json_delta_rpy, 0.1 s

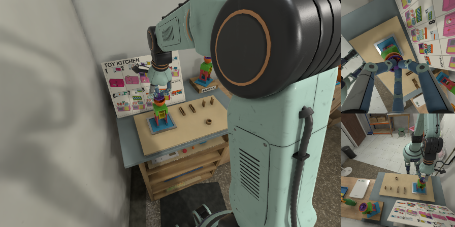R 507 -72 220, 24 -2 -97, 36 -93 11, 7, tips 0 -13 146, 8 4 144, -12 7 146. Camera 42 166 634, 58 -38 -72, -55 -84 0

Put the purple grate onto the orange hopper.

{"arm": {"position": {"x": -1.2, "y": -0.3, "z": -2.0}, "grip": 0.00}}
